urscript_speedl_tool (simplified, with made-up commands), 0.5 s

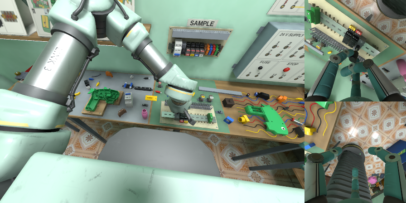R 516 386 41, 0 100 0, -12 0 -99, 73, tips 0 -45 147, 38 22 147, -38 22 147. L 129 449 274, 21 94 27, -56 34 -75, 22, tips 0 -26 110, 14 -4 150, -15 -5 150. Base. Head 7 55. Camera 545, 0 82 58, 100 0 0

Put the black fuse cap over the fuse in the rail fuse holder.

right: speedl(in_tool([0.000, 0.000, 0.000, 0.00, 0.00, 0.00]), a=5)
right: rq_move(123)
right: set_thumb([0.000, 0.000, 0.000])
right: set_index([0.000, 0.000, 0.000])
right: set_middle([0.000, 0.000, 0.000])
left: speedl(in_tool([0.000, 0.001, 0.009, 0.01, -0.01, 0.00]), a=5)
left: rq_move(242)
left: set_thumb([0.000, 0.000, 0.000])
left: set_index([0.000, 0.000, 0.000])
left: set_middle([0.000, 0.000, 0.000])
set_base([0.000, 0.000, 0.000])
set_head([0.00, 0.00])
